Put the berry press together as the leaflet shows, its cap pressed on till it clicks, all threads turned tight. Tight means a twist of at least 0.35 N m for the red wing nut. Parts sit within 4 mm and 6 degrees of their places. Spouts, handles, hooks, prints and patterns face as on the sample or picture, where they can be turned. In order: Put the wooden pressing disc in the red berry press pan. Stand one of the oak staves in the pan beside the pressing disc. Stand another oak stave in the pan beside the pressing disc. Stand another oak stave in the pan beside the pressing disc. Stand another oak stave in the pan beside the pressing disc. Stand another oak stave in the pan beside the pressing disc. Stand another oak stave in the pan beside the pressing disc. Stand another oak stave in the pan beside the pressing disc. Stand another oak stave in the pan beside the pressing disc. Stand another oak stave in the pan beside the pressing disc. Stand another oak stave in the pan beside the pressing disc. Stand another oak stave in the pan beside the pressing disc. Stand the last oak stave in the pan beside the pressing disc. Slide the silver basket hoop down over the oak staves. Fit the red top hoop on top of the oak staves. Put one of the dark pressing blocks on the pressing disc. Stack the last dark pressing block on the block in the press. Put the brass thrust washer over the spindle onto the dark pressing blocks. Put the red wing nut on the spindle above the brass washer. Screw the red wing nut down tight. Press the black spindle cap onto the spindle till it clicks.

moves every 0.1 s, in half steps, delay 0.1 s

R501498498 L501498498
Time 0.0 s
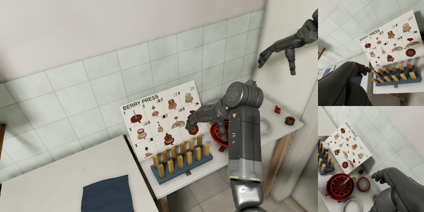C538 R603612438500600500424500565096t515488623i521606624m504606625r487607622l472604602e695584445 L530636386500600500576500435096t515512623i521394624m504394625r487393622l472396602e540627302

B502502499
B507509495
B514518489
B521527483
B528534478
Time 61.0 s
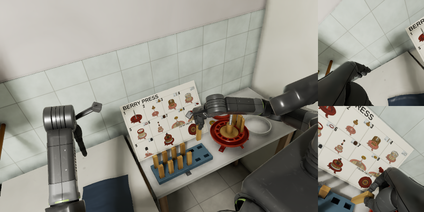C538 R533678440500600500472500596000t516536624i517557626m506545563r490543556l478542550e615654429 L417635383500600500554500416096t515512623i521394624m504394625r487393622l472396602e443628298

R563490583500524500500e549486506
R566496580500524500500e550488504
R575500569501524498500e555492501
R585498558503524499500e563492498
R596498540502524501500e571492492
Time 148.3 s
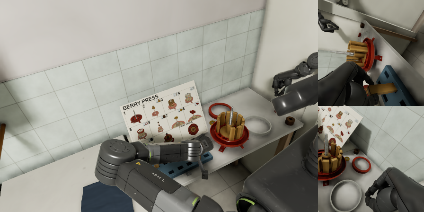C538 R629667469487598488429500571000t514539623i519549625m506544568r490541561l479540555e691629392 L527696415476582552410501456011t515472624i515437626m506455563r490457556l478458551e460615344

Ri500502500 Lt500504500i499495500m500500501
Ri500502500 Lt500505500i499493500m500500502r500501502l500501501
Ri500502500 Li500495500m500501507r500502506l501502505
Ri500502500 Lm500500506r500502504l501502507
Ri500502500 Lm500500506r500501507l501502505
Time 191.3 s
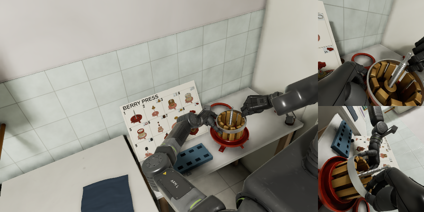C538 R588681453475586545403474495000t517543623i525559626m505541618r490543556l478542551e687620399 L557693451574567493491500400060t515504624i515403625m507456575r490460566l479461559e486652359

Rt498488500i499508499m501516504r500499502l500500502
Rt498485501m501517506r500498506l501498505
Rt498489501i499504500m501517506r500498504l501497506
Rm500510503r500497504l500499503
Ri500499500r500498504l500500502
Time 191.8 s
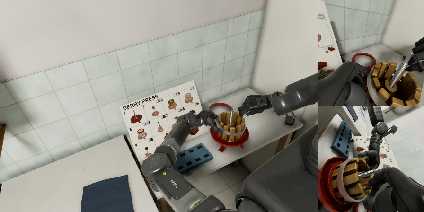C538 R588681453475586545403474495019t515529624i524566625m507560624r490541561l478540556e687620399 L556693451574567493491500400059t515504624i514402625m507456575r490460566l479461559e486652359

Rm500503501l500500502 Li502501501
hold
Rr500501502
Rl501500501
Lt501495501i501503501m500500499
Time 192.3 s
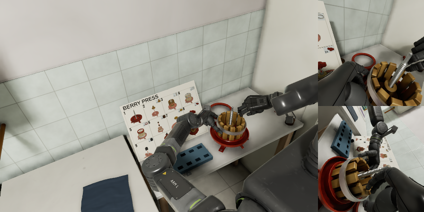C538 R588681453475586545403474495021t515529624i524565625m507565625r490540565l478540558e687620399 L556693451574567493491500400060t515504624i515402626m507456575r490460566l479461559e486652359

L501504498t500491501i500508501m500500497r500500498l500500498
Rl500499501 L501512498t500487502i500512502r500500497
L501524498t501486501i500512501m500500497l501500497
L501530498t502495501i501503501m500500497r500500497
L500534496t502499500i501501500m500500497r500500497l501499497
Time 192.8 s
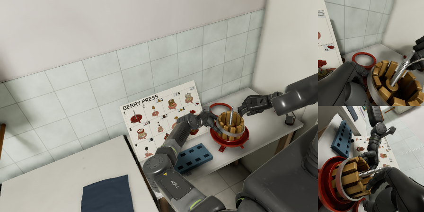C538 R588681453475586545403474495021t515529624i524565625m507565625r490540566l479539560e687620399 L556696451574567493491500400048t513496626i515410627m507456571r490460563l479461557e487655359

L499532497t502499500m500500497
L494522498t501499500i500501500m500500497r500500497l500500498
L490512498t501500500i500500499r500499498l500499499
L484502498t500501500i500499500
L477496500t501503500i500498500m500500501r500499501l500500501e492494499
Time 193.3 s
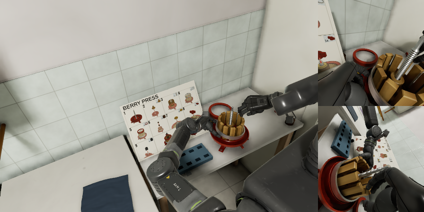C538 R588681453475586545403474495021t515529624i524565625m507565625r490540566l479539560e687620399 L555702451574567493491500400049t514497625i515409626m507456567r490460559l479460554e489658358

L470490501t501504500i500497500m500500502e487490500
L463484501m500500503r500500502l500501502e485490499
L466484500t500504499i500496499m500500506r500500502e487492495
L470484500m500500506l500500502
L481488499r500500502
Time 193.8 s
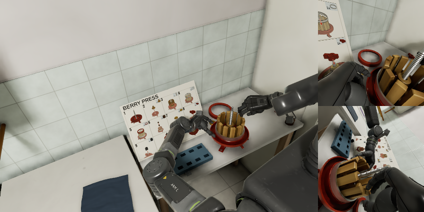C538 R588681453475586545403474495021t515529624i524565625m507565625r490540566l479539560e687620399 L547699452574567493491500400057t515502625i515404626m507457572r490459562l478460556e485656357

Lr500500502l500500502
hold
Lr500500502l500500502
hold
Lr500500502
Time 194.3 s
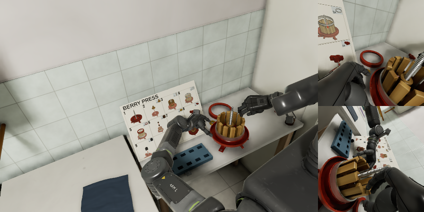C538 R588681453475586545403474495021t515529624i524565625m507565625r490540566l479539560e687620399 L545698452574567493491500400059t515503624i515403626m507456574r490459565l478460558e485656357

L499498497r500501501
R498498495 Ll501501501
hold
hold
hold
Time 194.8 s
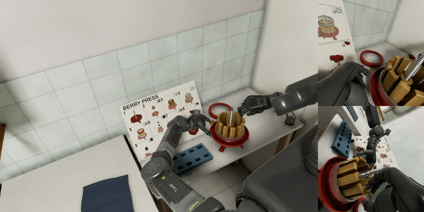C538 R588681453475586545403474495021t515529624i524565625m507565625r490540566l479539560e687620399 L545698452574567493491500400059t515503624i515403626m507456574r490460566l479461560e485656357

hold
hold
hold
hold
hold
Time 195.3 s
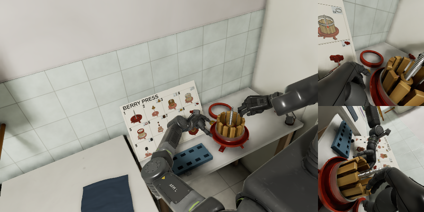C538 R588681453475586545403474495021t515529624i524565625m507565625r490540566l479539560e687620399 L545698452574567493491500400059t515503624i515403626m507456574r490460566l479461560e485656357

hold
hold
hold
hold
hold
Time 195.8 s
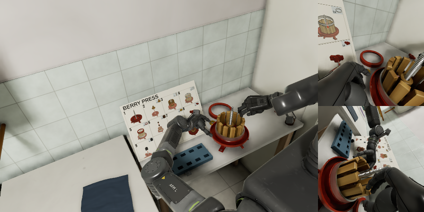C538 R588681453475586545403474495021t515529624i524565625m507565625r490540566l479539560e687620399 L545698452574567493491500400059t515503624i515403626m507456574r490460566l479461560e485656357

hold
hold
R497496497 L499496497
R497486497 L496486494
R497474501t500497500i500503500m500503500 L490472488500502500500
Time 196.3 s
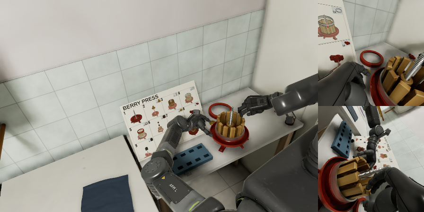C538 R588681453475586545403474495021t515529624i524565625m507565625r490540566l479539560e688620399 L545698452574567493491500400059t515503624i515403626m507456574r490460566l479461560e484655357

R499470525494502498500t500495500i500505500m500505500 L478450474500506500500
R497472554488506498500 L466432460500510500500
R494480583484510498500 L452426446500510500500
R493490600480512497500 L442432433501512498500e428468452
R495506605476512495500 L435446422501514498500
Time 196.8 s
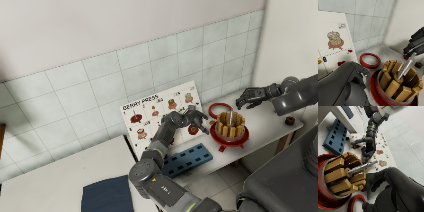C538 R588676465478590539403475502031t515524624i524570625m507570625r490540566l479539560e682624406 L538685443573567489485500401059t515503624i515403626m507456574r490460566l479461560e471649349

R495520605476512495500e438534564 L431458416500514500500
R497544593476514495500e435532559 L433474417500512500500
R497562582476514495500e434532552 L439482424501510498500
R498582568474514495500e428538550 L453494442499508497500
R498586557476514495500 L469494463498506499500
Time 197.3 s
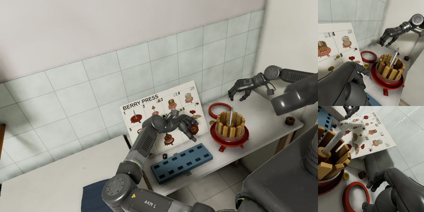C538 R587686489484597519403481517031t515524624i524570625m507570625r490540566l479539560e665633421 L521677424572567483476501403059t515503624i515403626m507456574r490460566l479461560e457647333

R500588545478514496500 L485500482
R502580535482512497500 L495498492500502500500
R500558522488508498500
R501536509494506498500
R499514502
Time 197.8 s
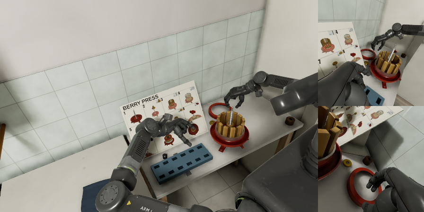C538 R587706498488599504405487528031t515524624i524570625m507570625r490540566l479539560e652642426 L519677421572567481474500403059t515503624i515403626m507456574r490460566l479461560e456647331

hold
hold
hold
hold
hold
R502496501
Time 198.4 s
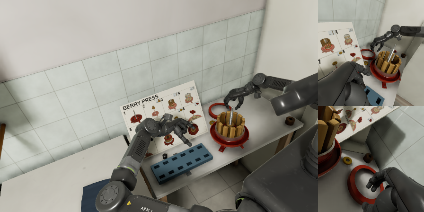C538 R587707498488599504405488529031t515524624i524570625m507570625r490540566l479539560e652642426 L519677421572567481474500403059t515503624i515403626m507456574r490460566l479461560e456647331

hold
hold
R499496497
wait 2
R499504497
R499512497498500499500
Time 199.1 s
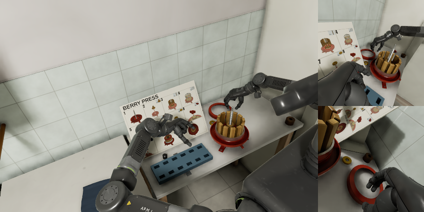C538 R587707499488599504405487529031t515524624i524570625m507570625r490540566l479539560e651643427 L519677421572567481474500403059t515503624i515403626m507456574r490460566l479461560e456647331

R499524497
R497528497t500503500i500498500m500497500
R500526496t500505500i500495500m500495500
R499518497t500505500m500495500
R499510497t500504500i500495500m500495500
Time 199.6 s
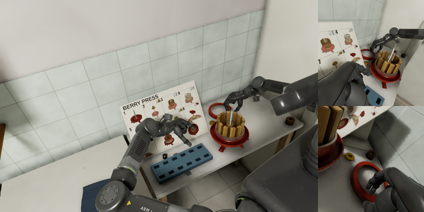C538 R587714498489599503405488530023t515528624i524566625m507565625r490540566l479539560e649646427 L519677421572567481474500403059t515503624i515403626m507456574r490460566l479461560e456647331

Rt500504500i500495500m500495500
Rt500504500i500495500m500495500
Rt500504500i500495500m500494500
Rt500499500i500495500m500497500
R501496498t500504499i499498500m499497499
Rt501512496i499496498m499495497r500500498l500501498
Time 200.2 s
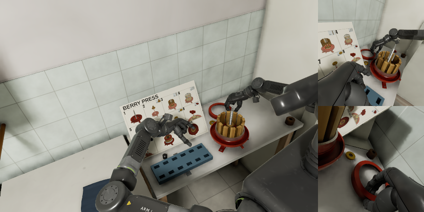C538 R587715498488599503405488530015t515530625i524559626m507559626r490540566l479539560e648646427 L518677421572567481474500403059t515503624i515403626m507456574r490460566l479461560e456647331

Rt502520493i498493496m499492495r500500497l501500497
Rt502521493i498492497m500491496l501501497
Ri498491497m500490496r500500497l501501497
Ri499491497r500500497
Rt502518494m499490495l500500498
Rr500500497l500500498
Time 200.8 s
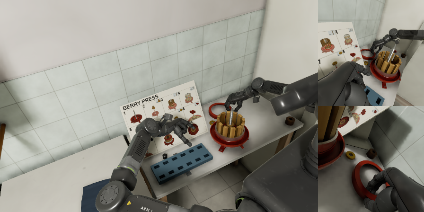C538 R587715499489599503405488530012t515533624i524560625m507559626r490540561l479540555e648646427 L519677421572567481474500403059t515503624i515403626m507456574r490460566l479461560e456647331

hold
R499494497r500501497l500501498
R499488497
R499478497
R499466497r499501499l500501498
R499458497e509476505
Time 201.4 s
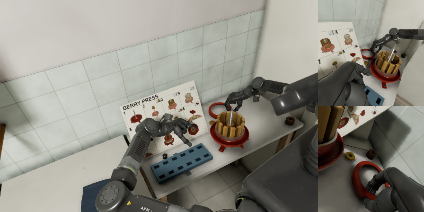C538 R587712499489599503405488530012t515533624i524560625m507559625r490541557l478541552e650645427 L519677421572567481474500403059t515503624i515403626m507456574r490460566l479461560e456647331

R500460496
R501468496r500502499
R501482496
hold
hold
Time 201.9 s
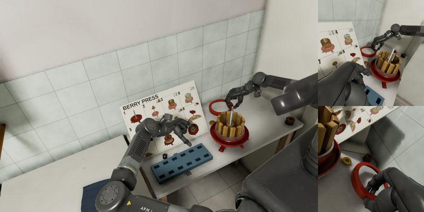C538 R587706498489599503405488530012t515533624i524560625m507559625r490543556l478542551e652641427 L519677421572567481474500403059t515503624i515403626m507456574r490460566l479461560e456647331

R499496497
hold
hold
R499484497
R500468496502498501500
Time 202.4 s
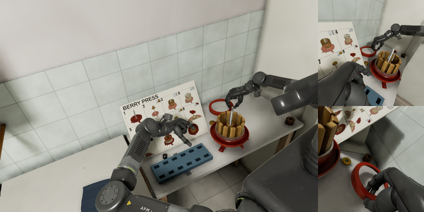C538 R587706498489599503405488530012t515533624i524560625m507559625r490543556l478542551e652641427 L519677421572567481474500403059t515503624i515403626m507456574r490460566l479461560e456647331

R500442489501494503500
R500422483499488502500
R498404478499486502500
R499394474501484503500
R499390474500484504500e518462498
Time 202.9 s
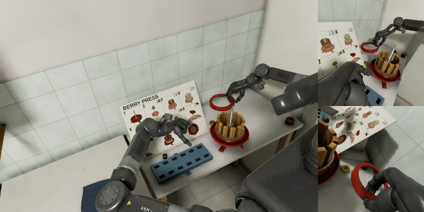C538 R587689495488599502403487522012t515533624i524560625m507559625r490543556l478542551e657634426 L519677421572567481474500403059t515503624i515403626m507456574r490460566l479461560e456647331

R500390472500484504500e516462497
R499392468499484504500e511466498
R498394461499482504500e509468499
R499400451499480504500
R498412437500480504500
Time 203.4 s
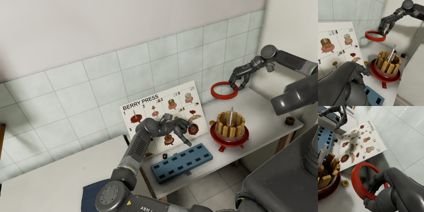C538 R587662488484599500401485507012t515533624i524560625m507559625r490543556l478542551e661626425 L519677421572567481474500403059t515503624i515403626m507456574r490460566l479461560e456647331

R497436418500480504500
R498464403500482504500
R498502397499482504500
R498532403499482504500
R498564420499482504500
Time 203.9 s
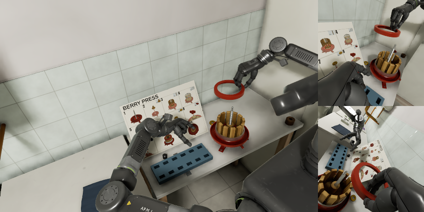C538 R586654466482598498402482491012t515533624i524560625m507559625r490543556l478542551e672624417 L519677421572567481474500403059t515503624i515403626m507456574r490460566l479461560e456647331

R498580437499482504500
R498584454499484504500
R497574467499488504500
R499556480
R499532491
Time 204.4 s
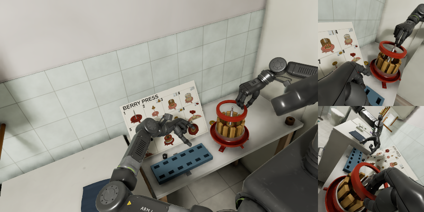C538 R586673453480598495405479478012t515533624i524560625m507559625r490543556l478542551e675627414 L519677421572567481474500403059t515503624i515403626m507456574r490460566l479461560e456647331

R500514496
hold
hold
hold
R501502498
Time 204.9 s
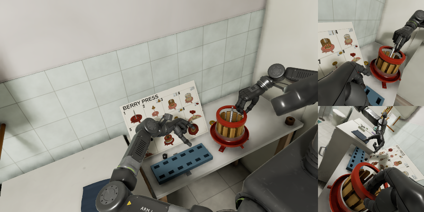C538 R586677453480598494405479478012t515533624i524560625m507559625r490543556l478542551e675628413 L519677421572567481474500403059t515503624i515403626m507456574r490460566l479461560e456647331

R501508498501500503500
R501514496
R501514496
R501514496499500502500
R499512497
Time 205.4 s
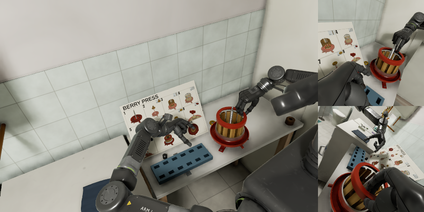C538 R586680453479598495405478478012t515533624i524560625m507559625r490543556l478542551e675629413 L519677421572567481474500403059t515503624i515403626m507456574r490460566l479461560e456647331

R499510497
R499508497
hold
hold
hold
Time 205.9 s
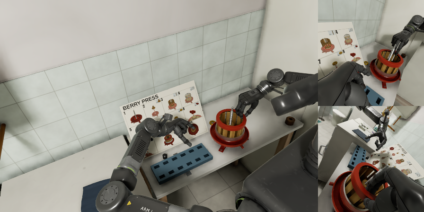C538 R586683453479598494405478478012t515533624i524560625m507559625r490543556l478542551e675629413 L519677421572567481474500403059t515503624i515403626m507456574r490460566l479461560e456647331

R499498497t501515495i499492497m499491496
Rt500507498i499497499m500496498
Rt500499500i500501500m500501500
Ri500501500
R499484497t500498500i500501500m500501500
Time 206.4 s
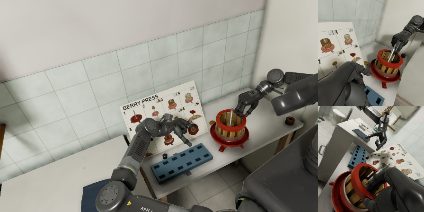C538 R586683453479598495405478478015t515531624i524562625m507561626r490543556l478542551e675629413 L519677421572567481474500403059t515503624i515403626m507456574r490460566l479461560e456647331

R497472501t500501500i500499500m500500499
R488468521498510499500t500498500i500502500m500504500r500499501l500499501e489492511
R476472547494520498500t500492500i500508500m500509500r500499502
R466480573491530496500t500486500i500514500m500514500r500498506l500499504
R460490583489536496500t500483500i500517500m500516500r500499504l501497505
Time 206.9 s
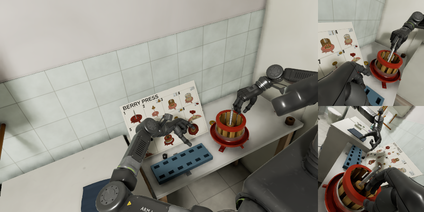C538 R583677459479597494403478487025t515527624i524566625m507567626r490542557l478541552e671629417 L519677421572567481474500403059t515503624i515403626m507456574r490460566l479461560e456647331

R456496588489538496500t500486500i500514500m500514500r500499507l501498506
R452498587489538496500l500500503
R446498580489540496500r500499503l500501503e437500538
R440498574491540496500r500500502l501500502
R430496561491540496500l501500501
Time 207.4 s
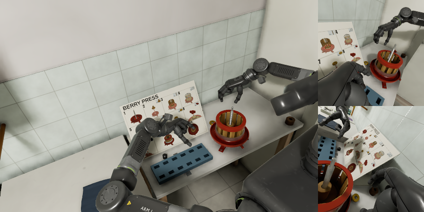C538 R571677481480597490404482522058t515510624i524583625m507583625r490540565l478540558e655631427 L519677421572567481474500403059t515503624i515403626m507456574r490460566l479461560e456647331

R424500548491538496500r500500501l501500501
R421512539491538496500
R428528533490538498500
R436546529488540498500
R449560528489540496500e438508513
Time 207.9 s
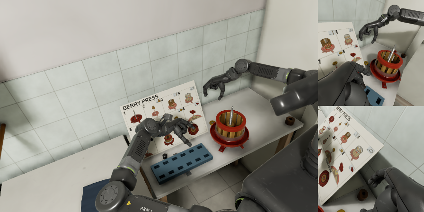C538 R553681493478597487416488553058t515510624i524583625m507583625r490540566l479539560e638632434 L518677421572567481474500403059t515503624i515403626m507456574r490460566l479461560e456647331

R455572528489540496500e437512508 L501498496
R462574528491538496500e433518507
R467576526491536496500e433526503
R472570524493532497500e434528499
R481554516494524498500
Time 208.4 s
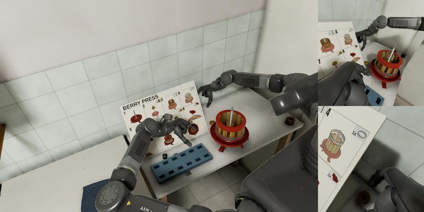C538 R542699501476596484438498578058t515510624i524583625m507583625r490540566l479539560e621637435 L519677421572567481474500403059t515503624i515403626m507456574r490460566l479461560e456647331

R490534509496514499500
R497514503
R501504498500502500500
hold
hold
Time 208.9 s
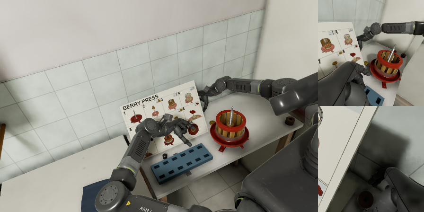C538 R540706503476596484445500584058t515510624i524583625m507583625r490540566l479539560e617639435 L519677420572567481474500403059t515503624i515403626m507456574r490460566l479461560e456647331

R499496497
R499500497
R499506497
R501518496
R501528496502502501500
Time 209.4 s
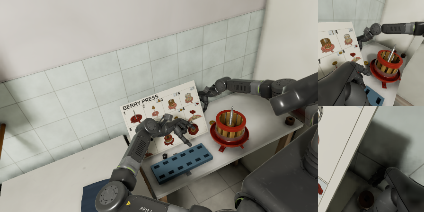C538 R540708503476596484445500584058t515510624i524583625m507583625r490540566l479539560e616640434 L519677420572567481474500403059t515503624i515403626m507456574r490460566l479461560e456647331

R501530496t500506500i500495500m499495500
R501524496
R501512498i500495500m500495500
Rt500504500i500495500m500495500
Rt500504500i500495500m500495500
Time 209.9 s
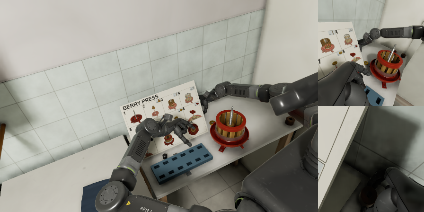C538 R541713503475596485446500584046t515516624i524577626m506577625r490540566l479539560e615644433 L519677421572567481474500403059t515503624i515403626m507456574r490460566l479461560e456647331

Ri500495500m500495500
Rt500504500i500495500m500495500
Rt500499500i500494500m500495500
Rt500501500i500499500m500499500
Rt500507499i499498499m500498499r500500499l500500499
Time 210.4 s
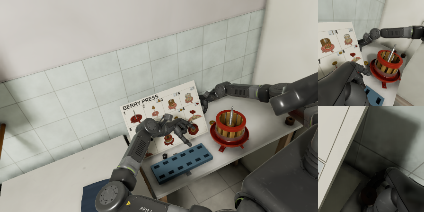C538 R541713503475596485446500584040t515516624i524571626m506571626r490540566l479539560e615644433 L519677421572567481474500403059t515503624i515403626m507456574r490460566l479461560e456647331

Rt501514498i499496499m500497498r500500497l500500497
Rt501516497i499493498m500494497
Rm500494498r500500497l501500497
Ri499491498m500493498r500500497l501500498
Rt500510499i499494499m500495499r500500497l501501498
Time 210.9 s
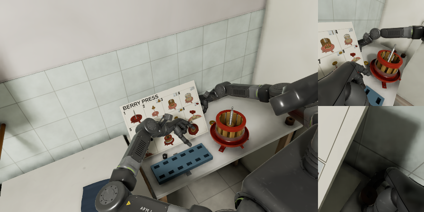C538 R541713503475596485446500584037t515519624i524572625m506572625r490540562l479539556e615644433 L519677421572567481474500403059t515503624i515403626m507456574r490460566l479461560e456647331

Rr500500497l500500498
R499484497r500500497l500500498
R499468497t501511498l500500498
R501440498r500501497l500501498
R503418497e526450512
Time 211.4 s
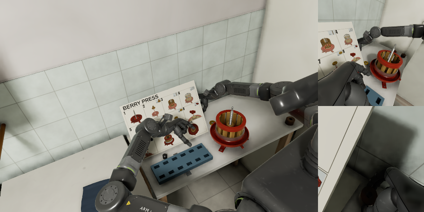C538 R540708503475596485446500584038t515519624i524572625m506572625r490540558l479540553e617640434 L519677421572567481474500403059t515503624i515403626m507456574r490460566l479461560e456647331

R501396498e524438511
R501388496r499501499l500501499
R499382497
R500384496
R499384497i500494499r500502499
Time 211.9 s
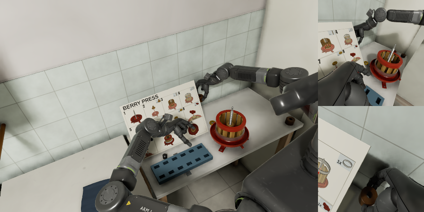C538 R540681503475596485446499584038t515519624i524572625m506572625r490541556l478542551e623626436 L519677420572567481474500403059t515503624i515403626m507456574r490460566l479461560e456647331

R501384496e504446501
R508388490500496500500e509444499
R520398480500490500500e522458498
R543432460498478499500e550482493
R562468442498466499500e573502489
